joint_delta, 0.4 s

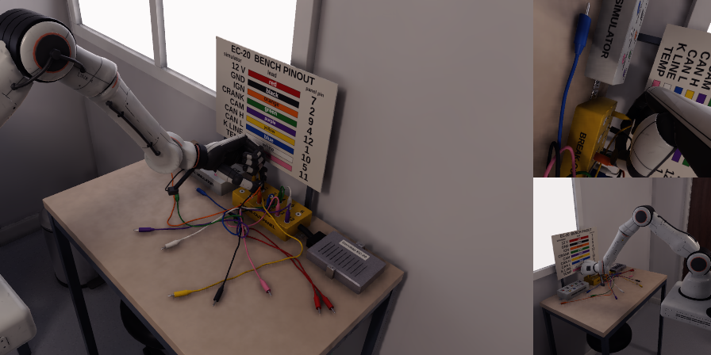R joints -6 48 99 56 -51 -85, 827 -87 79, 41 -82 -40, 89 45 -1, 3, tips 25 48 154, 25 85 156, 9 60 102, -14 59 90, -31 55 83. Torso joints 582. Base. Camera 55 -709 778, 64 52 -57, 66 -75 6

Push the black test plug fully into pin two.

R515470496492593477499t500501500i500499500m500501505r500499504l501500501
